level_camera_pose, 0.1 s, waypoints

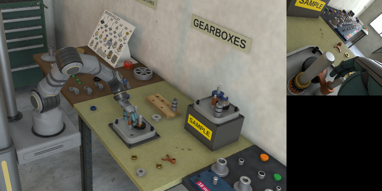R -8 880 1242, 5 100 0, 63 -3 -78, 46, tips 12 10 104, 21 69 105, 6 69 105. Base. Camera 947, 3 51 86, 100 -6 0
R498720560505600500563497422046t500500500i500500500m500500500 B500500500

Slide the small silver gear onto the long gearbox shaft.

R495717552505600500563497422046
